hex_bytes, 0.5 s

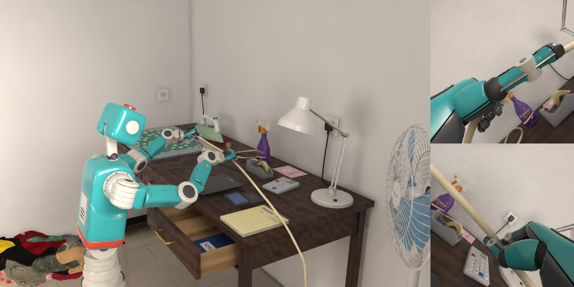R 78 541 1601, 45 70 56, 64 -69 34, 0, tips 28 30 77, 15 29 81, 2 20 77, -7 28 37, -14 28 33. L -61 515 1826, 81 59 7, -55 79 -26, 9, tips 78 -3 37, 13 -21 54, 4 -23 51, -6 -20 51, -15 -21 52. Camera 832, 0 28 96, 100 0 0

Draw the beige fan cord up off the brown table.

800800800800800800FFF800800800800800800800800800800800800800800800815804806800800800D86800800800800800800800800800800800800800800800
